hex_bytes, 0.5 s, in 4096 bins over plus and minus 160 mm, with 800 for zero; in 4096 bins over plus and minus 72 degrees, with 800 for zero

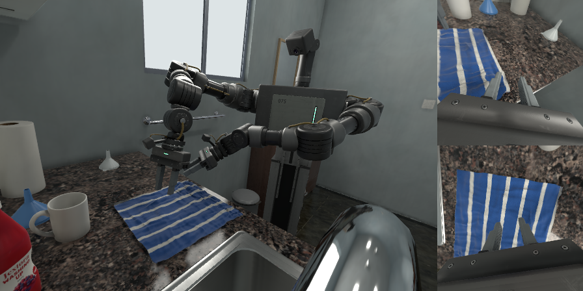R -142 314 552, -13 96 -23, -90 -2 42, 36. L -104 339 745, -82 54 -17, -20 0 98, 36. Camera 396, 2 29 96, 100 -7 0

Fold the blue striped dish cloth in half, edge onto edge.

9FFD0B9C07A887795CABF7D57F17F482C7FD7E1AB4
